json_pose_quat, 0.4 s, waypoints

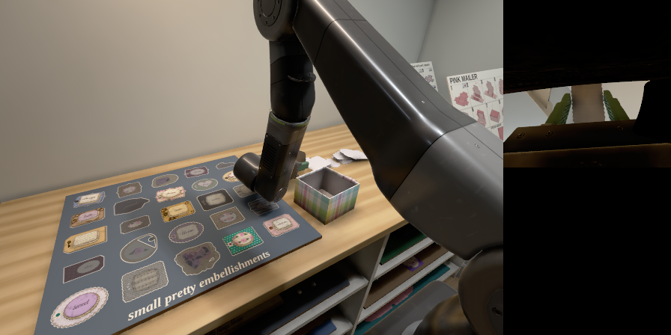R 619 -175 36, 33 -90 -28, 94 34 0, 56. Base. Camera 85 276 403, 77 -41 -49, -48 -88 -1
{"arm": {"position": [0.619, -0.175, 0.036], "rotation": [0.492, 0.460, 0.653, -0.345], "gripper": 0.056}, "base": [0.000, 0.000, 0.000]}

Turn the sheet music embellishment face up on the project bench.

{"arm": {"position": [0.617, -0.173, 0.029], "rotation": [0.493, 0.460, 0.652, -0.347], "gripper": 0.072}}
